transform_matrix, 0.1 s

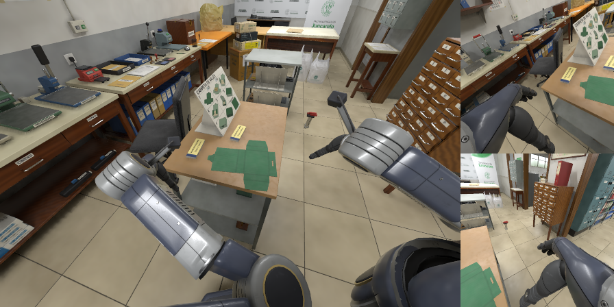R 419 -349 314, 53 6 -84, 24 -97 8, 96, tips 15 -12 123, 21 106 124, 4 106 125, -13 107 122, -28 104 102. L 467 140 220, 20 -26 -94, -84 -55 -3, 96, tips 15 12 123, 21 -106 124, 4 -106 125, -13 -107 122, -28 -104 102. Base. Camera 112 -14 644, 71 -10 -70, -14 -99 0
right matrix: 0.810 0.239 0.535 0.419 0.243 -0.968 0.064 -0.349 0.533 0.079 -0.842 0.314; gripper: 0.096; thumb: 0.015 -0.012 0.123; index: 0.021 0.106 0.124; middle: 0.004 0.106 0.125; ring: -0.013 0.107 0.122; little: -0.028 0.104 0.102
left matrix: 0.510 -0.836 0.205 0.467 -0.795 -0.549 -0.258 0.140 0.328 -0.031 -0.944 0.220; gripper: 0.096; thumb: 0.015 0.012 0.123; index: 0.021 -0.106 0.124; middle: 0.004 -0.106 0.125; ring: -0.013 -0.107 0.122; little: -0.028 -0.104 0.102
base: 0.000 0.000 0.000

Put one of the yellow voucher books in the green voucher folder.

right matrix: 0.810 0.239 0.535 0.420 0.244 -0.968 0.063 -0.349 0.533 0.080 -0.842 0.313
left matrix: 0.510 -0.835 0.205 0.468 -0.795 -0.549 -0.259 0.140 0.329 -0.031 -0.944 0.219
base: -0.003 -0.058 0.080
